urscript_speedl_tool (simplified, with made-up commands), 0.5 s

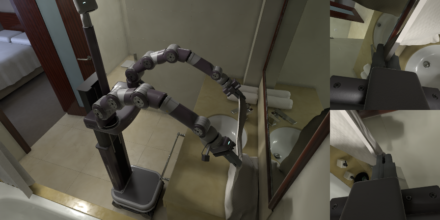R 273 730 491, 68 64 -37, 51 -77 -39, 3. L 430 747 949, 73 64 -26, -67 74 -4, 7. Camera 2094, -3 65 76, 100 4 0

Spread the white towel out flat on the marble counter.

right: speedl(in_tool([-0.069, -0.439, 0.004, 1.01, -0.12, -0.01]), a=5)
right: rq_move(247)
left: speedl(in_tool([-0.135, 0.422, 0.006, -0.96, -0.28, 0.01]), a=5)
left: rq_move(254)
